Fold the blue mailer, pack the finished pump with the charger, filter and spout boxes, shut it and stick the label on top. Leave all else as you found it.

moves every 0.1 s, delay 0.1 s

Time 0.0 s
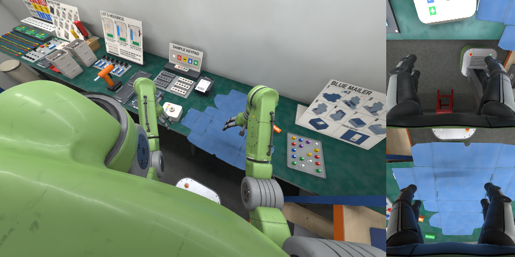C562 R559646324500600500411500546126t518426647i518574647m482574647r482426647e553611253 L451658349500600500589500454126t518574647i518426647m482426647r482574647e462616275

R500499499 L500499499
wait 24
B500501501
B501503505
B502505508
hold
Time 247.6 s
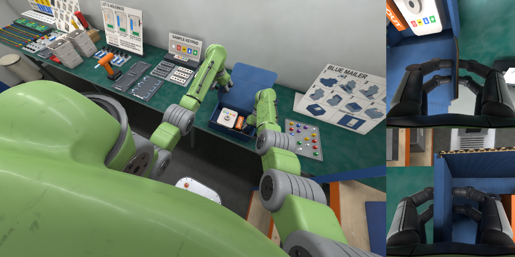C562 R586678334491588454408511539005t519488630i518509629m482509627r482488631e571604292 L545638392535592519424516563000t518513630i518498627m482496630r482511630e489601316

Rt500504498i500496498m500497499r500507497
Rt500501500i500499500m500499500r500501500
Rt500499500i500501500m500501500r500499500
Rt500499500i500502500m500502501r500499500 L501501502
Rt500498499i500503500m500504501r500499499
Rt500498499i500504500m500506502r500499500
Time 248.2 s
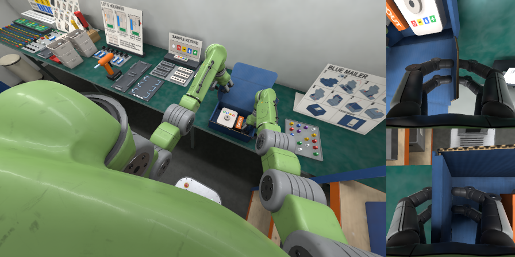C562 R586679334491588454408510538008t519485631i518509629m482508625r482486631e571604291 L545638391535592518424516563000t518513630i518498627m482496630r482511630e489601315

Rt500495500i500507501m500512504r500495500
Ri500507502m500515506r500495500
Rt500498500i500506501m500517507r500494500
Ri500505501m500519508
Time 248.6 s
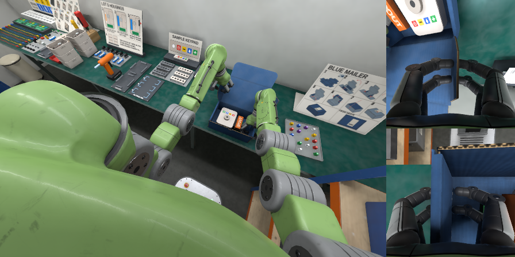C562 R586679334490589455408510538018t519481631i518515629m482510624r482483630e571604291 L545638391535592518424516563000t518513630i518498627m482496630r482511630e489601315

Ri500505501m500521509
Rm500522510r500501500
R499506488m500524511 L501501501500500501500
R499501488m500525512
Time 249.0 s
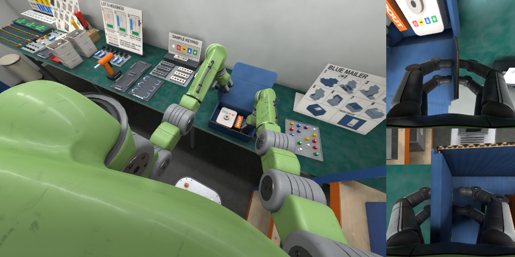C562 R586679334491589454408511538023t519481630i518520631m482512624r482479630e571604291 L545638391535592518424516563000t518513630i518498627m482496630r482511630e488601315

R500496489498503504500i500500501m500525512r500501500
R501492491506504502500i500498500m500524511
R501489493512504501500
R501480496515503499500m500509503 L499499497t501489495r500476486
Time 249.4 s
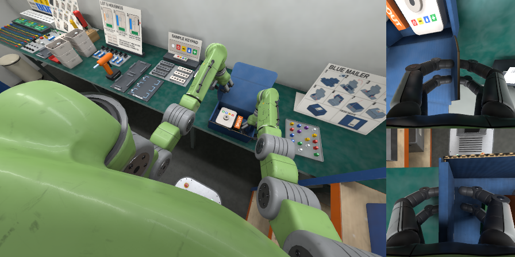C562 R585676331489590458409508541024t519481630i518521631m482530634r482480630e569607284 L545638390534592518424516564000t518513629i518498626m482496630r482511630e487600313

R502468499517502497500m500489497
R502458501517501496500m500482494
R502451503516499495500m500483494
R504448505513496495500m500490496
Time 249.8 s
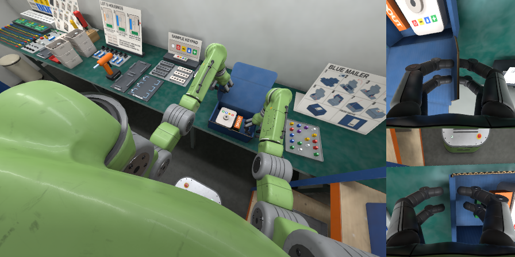C562 R586664332492598483410501544023t519481630i518519631m482529635r482480630e566613270 L545638390534592518424516564000t519513630i518498626m482497630r482511630e487600314

R506448508510491496500m500495498
R509449511507486497500
R511450512505482497500
R511451513504481497500
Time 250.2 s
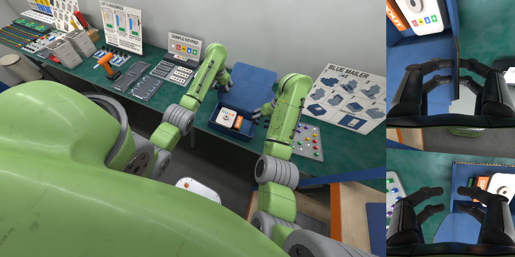C562 R589641336500600499405500532022t519481630i518519631m482520631r482480630e566604268 L545638390534592518424515564000t519513630i518498626m482497630r482511630e487601314

R511451513504481497500
R510456511504483497500
R507466507503487498500
R504479504502492499500
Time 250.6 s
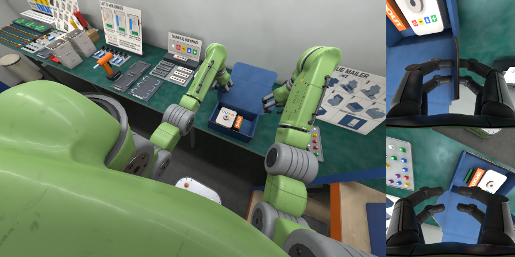C562 R594620342504600506400503505022t519481630i518519631m482519631r482480630e568589272 L545638390534592518424515564000t519513630i518498626m482497630r482511630e487600313

hold
R500498499
hold
hold
R499500499 L498500497502500499500t500492496i500519479m500519483r500480490
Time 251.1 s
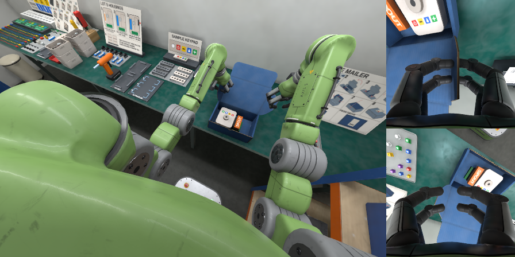C562 R596615344504600508400504498022t519481630i518519631m482519631r482480630e569585273 L545638390534592518424515564000t519513630i518498626m482497630r482511630e487600313

L497500494505500497500t500494497i500517481m500517485r500483492
L496500491509499495500t500496498i500515484m500515487r500486494
L495500489511499494500t500497499i500514486m500513488r500487495
L494501487513500494500t500497500i500512489m500512490r500488496
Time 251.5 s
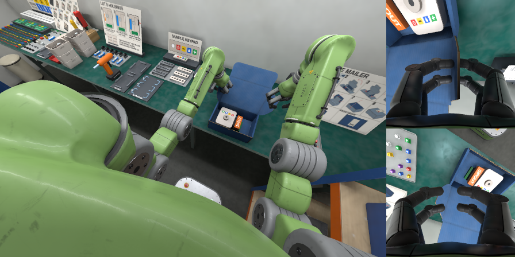C562 R595615344504600508400504498022t519481630i518519631m482519631r482480630e568585273 L544637389538589525425514564000t519514630i518499626m482497630r482511630e484605308

L494502487514500494500r500489496
L494503487514500493500t500497500i500511490r500490496
L494504487515500493500
L494505487515500493500i500510491
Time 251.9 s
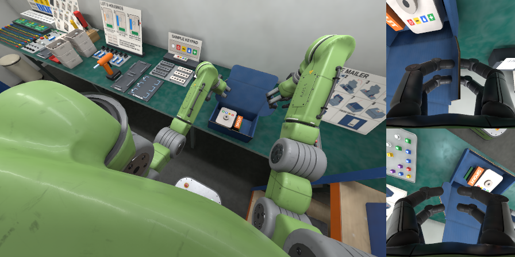C562 R596615344504600508400504498022t519481630i518519631m482519631r482480630e569586273 L542637384546578542426508567000t519515631i518499626m482497630r482512631e477616295

L494506488514500494500i500510492m500511491
L495506490512500495500i500509492
L496506492509499496500
L498505495506499497500i500509493
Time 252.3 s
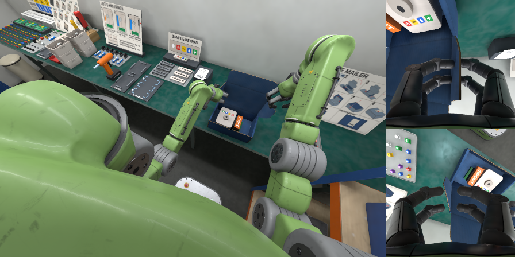C562 R596615344504600508400504498022t519481630i518519631m482519631r482480630e569586273 L540638380553563557426500568000t519515631i518499625m482497629r482512631e470624281

L499504497503500498500
hold
hold
R503505502500493499500t500501500i500499499m500499500r500501500 Le501506502
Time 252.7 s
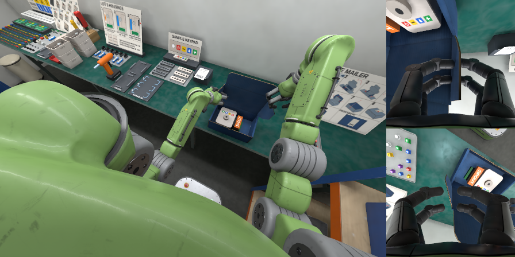C562 R596615344504600508400504498022t519481630i518519631m482519631r482480630e569586274 L539639379555557561426499567000t519515631i518499625m482497629r482512631e468626277

R505511504500487499500i500496498m500497498r500503499e502503502 Le501507502
R504517505500488499500i500499500m500499500r500501500e502504501
R503521506500492499500t500502499i500496499m500496499r500503499e501507500
R500526506500498500500t500501500i500501501m500501501r500500501 Lt500496498i500508494m500510492
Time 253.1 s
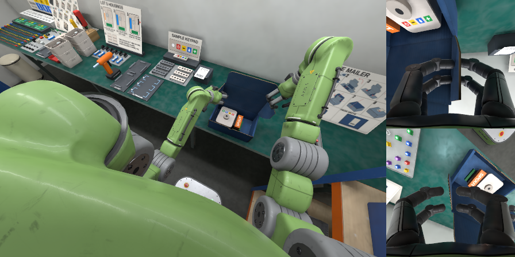C562 R597618346504600508401505484019t519482630i518517630m482517630r482482630e570585274 L539637379555557561426499567000t519515631i518499625m482497629r482512631e468626278

R499525506501502500500
R498524505501505500500
R498520504501506500500
R498511502
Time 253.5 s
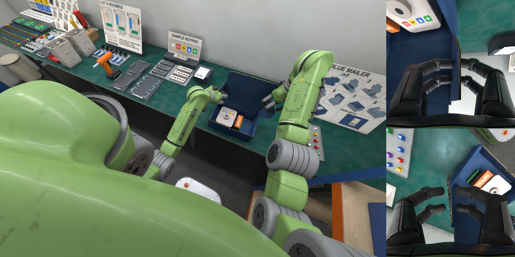C562 R597629349504600508401505485019t519482630i518517631m482518630r482482631e569592275 L539637379555558561426499567000t519515631i518499625m482497629r482512631e468626278

R499503500500501500500 Li500508495r500489495
hold
R500499499
Rt500502500i500497500m500497500r500503500
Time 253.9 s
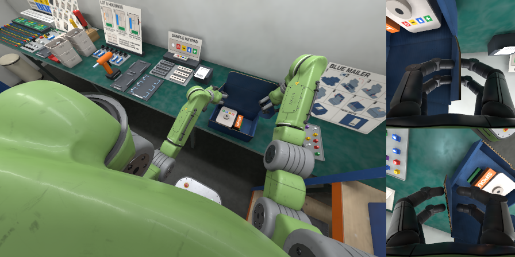C562 R597632349504600508401505488019t519482630i518518631m482518630r482482631e569594275 L539637379555558561426499567000t519515631i518499625m482497629r482512631e468626278

Rt500505500i500495500m500495500r500505500
Ri500495500r500505500
Ri500495500m500495500r500505500
Rt500503500i500495500m500495500r500505500
Ri500495500m500495500r500505500 Lt499496497i500507496m500510493
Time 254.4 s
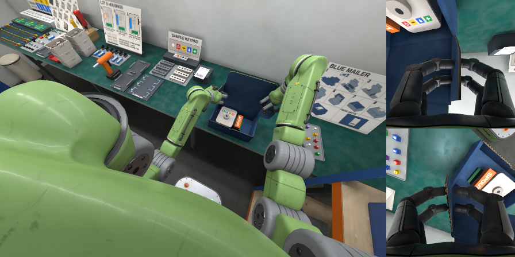C562 R597632349504600508401505488010t519487630i518513631m482513631r482487631e569594275 L539637379555558561426499567000t519515631i518499625m482497629r482512631e468626278

Rt500503500i500495500m500495500r500505500
Rt500504500i500495500m500495500r500505500
Rt500499500i500498500m500499500r500502500
Rt500501498i500497497m500496497r500504497 Lr500489494
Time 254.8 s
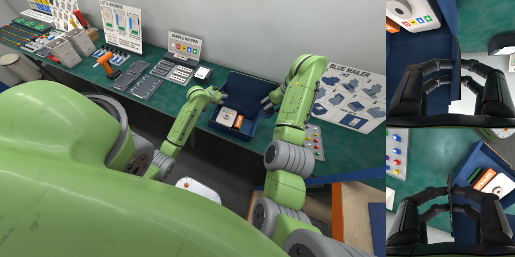C562 R597632349504600508401505488001t519490631i518507631m482509631r482492631e569594275 L539637379555558561426499567000t518515630i518499625m482497629r482512631e468626278

Rt500503497i500493495m500492494r500508494
Rt500506496i500491494m500490493r500510493
Ri500493495 Lm500509493
Ri500493496m500491495 Li500506497
